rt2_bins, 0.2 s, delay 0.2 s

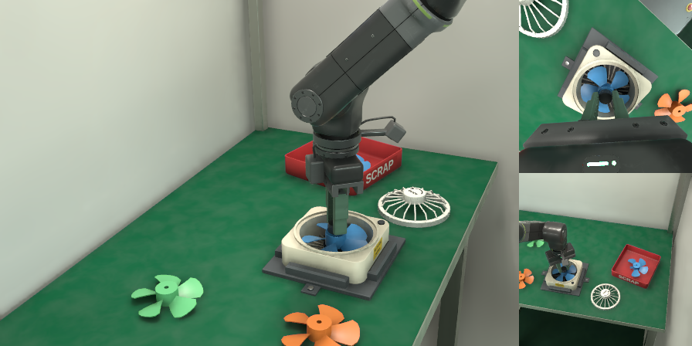R 528 -77 67, 0 0 -100, -63 78 0, 24. Camera 189 752 584, 45 -78 -43, -88 -47 -5

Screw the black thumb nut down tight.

0 129 128 128 128 128 120 176
